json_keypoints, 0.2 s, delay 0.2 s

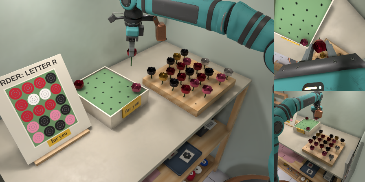R 784 148 1006, 2 3 -100, 79 -62 0, 40. Camera 71 706 1515, 60 -50 -63, -63 -77 1
{"arm": {"points": [781.1, 144.6, 1126.0, 760.2, 166.9, 1006.0, 807.8, 129.5, 1006.1]}}

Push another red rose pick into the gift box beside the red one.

{"arm": {"points": [800.9, 261.7, 1126.3, 779.2, 279.9, 1006.3, 824.7, 246.3, 1006.3]}}
